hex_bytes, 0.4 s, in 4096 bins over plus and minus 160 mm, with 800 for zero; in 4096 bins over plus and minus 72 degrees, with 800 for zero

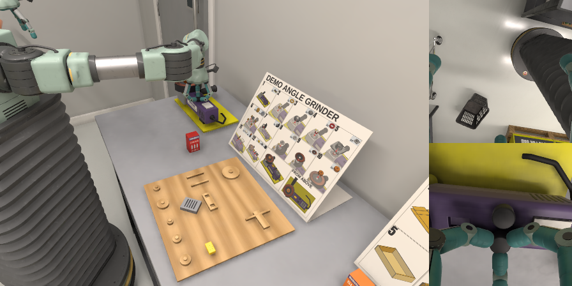R -68 568 1033, 0 100 0, 8 0 -100, 17, tips 0 -17 132, 15 8 132, -14 7 131. L -777 325 1133, 0 100 0, 95 0 -31, 142, tips 0 82 147, 71 -41 147, -71 -41 147. Base. Camera 663, 0 61 79, 100 0 0

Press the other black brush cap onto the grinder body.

7FA80084D800800800FC08008008008008008008008008007FB7FC7FF800800800000800800800800800800800800800800800800
